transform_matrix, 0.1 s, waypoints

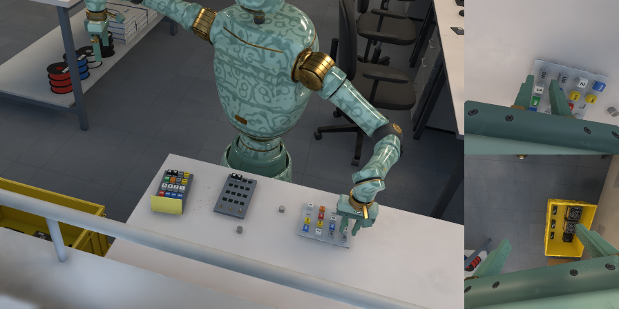R 442 -438 1054, 0 0 -100, 76 65 0, 110. L 343 574 800, 0 -3 -100, 43 -90 3, 27. Base. Camera 1284 802 1817, -61 -45 -65, -64 77 7
right matrix: -0.645 0.764 0.001 0.442 0.764 0.645 0.001 -0.438 0.000 0.002 -1.000 1.054; gripper: 0.110
left matrix: 0.905 0.426 0.003 0.343 0.426 -0.904 -0.028 0.574 -0.009 0.027 -1.000 0.800; gripper: 0.027
base: 0.000 0.000 0.000

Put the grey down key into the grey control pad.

right matrix: -0.645 0.764 0.001 0.443 0.764 0.645 0.001 -0.438 0.000 0.001 -1.000 1.055
left matrix: 0.908 0.420 0.001 0.343 0.420 -0.907 -0.021 0.579 -0.008 0.019 -1.000 0.798
